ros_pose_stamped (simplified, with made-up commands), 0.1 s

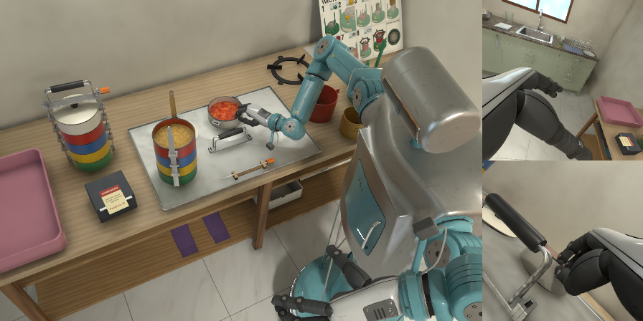R 390 -518 42, 47 -48 -74, 52 -53 67, 0, tips 18 51 116, 23 61 124, 4 59 127. L 436 317 545, 44 -72 -54, -82 -57 10, 96, tips 15 12 123, 21 -106 124, 4 -106 125. Base. Camera 596 560 1137, -12 -62 -77, -99 15 4
right_pose: {position: {x: 0.3904, y: -0.5181, z: 0.0421}, orientation: {x: 0.865, y: 0.350, z: 0.134, w: 0.333}}
right_gripper: {position: 0.0000}
right_thumb: {thumb_x: 0.0185, thumb_y: 0.0515, thumb_z: 0.1162}
right_index: {index_x: 0.0231, index_y: 0.0611, index_z: 0.1237}
right_middle: {middle_x: 0.0039, middle_y: 0.0592, middle_z: 0.1272}
left_pose: {position: {x: 0.4357, y: 0.3169, z: 0.5454}, orientation: {x: 0.788, y: -0.385, z: 0.404, w: 0.261}}
left_gripper: {position: 0.0960}
left_thumb: {thumb_x: 0.0151, thumb_y: 0.0119, thumb_z: 0.1231}
left_index: {index_x: 0.0212, index_y: -0.1056, index_z: 0.1243}
left_middle: {middle_x: 0.0041, middle_y: -0.1062, middle_z: 0.1253}
base: {forward: 0.0000, left: 0.0000, turn_left: 0.000}

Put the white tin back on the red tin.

right_pose: {position: {x: 0.3917, y: -0.5174, z: 0.0532}, orientation: {x: 0.864, y: 0.349, z: 0.136, w: 0.336}}
right_thumb: {thumb_x: 0.0213, thumb_y: 0.0673, thumb_z: 0.1063}
right_index: {index_x: 0.0212, index_y: 0.0459, index_z: 0.1179}
right_middle: {middle_x: 0.0045, middle_y: 0.0454, middle_z: 0.1201}
left_pose: {position: {x: 0.4355, y: 0.3170, z: 0.5455}, orientation: {x: 0.788, y: -0.385, z: 0.404, w: 0.261}}
base: {forward: -0.0001, left: 0.0000, turn_left: 0.000}
